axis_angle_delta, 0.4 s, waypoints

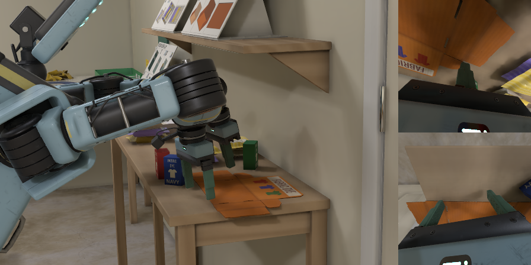R 497 -151 29, 11 1 -99, 2 100 1, 100. L 674 4 35, 26 1 -96, 2 100 1, 0. Base. Camera -189 -1470 461, 45 87 -20, 88 -47 -3

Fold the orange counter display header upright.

right position: 0.0 0.0 0.0; rotation: -0.66 0.75 0.01 0.1
left position: 0.1 0.1 -0.1; gripper: 0.0
base: 5.1 6.0 -7.3
